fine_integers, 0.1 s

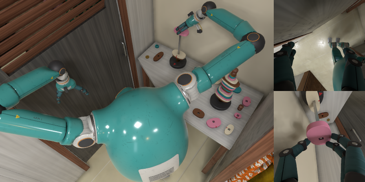R 477 -453 303, 52 30 -80, -34 93 12, 47, tips 0 -33 145, 12 37 147, -12 25 145. L 278 282 285, 7 7 -100, -8 -99 -8, 126, tips 0 75 145, 12 -74 147, -12 -74 147. Base. Camera -387 74 1113, 55 -11 -82, -34 -93 -10
47723,-45349,30337,-3905,24900,2961,4686,0,-3293,14538,1151,3723,14700,-1151,2484,14514,27809,28211,28507,-30623,1264,-973,12610,0,7514,14544,1152,-7407,14654,-1152,-7407,14654,0,0,0

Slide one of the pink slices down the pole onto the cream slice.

47687,-45303,29365,-3905,24908,2966,3210,0,-2439,14353,1152,2337,14510,-1151,2470,14507,27809,28209,28501,-30624,1264,-970,12610,0,7516,14544,1152,-7410,14652,-1151,-7410,14652,-10,-1,-1
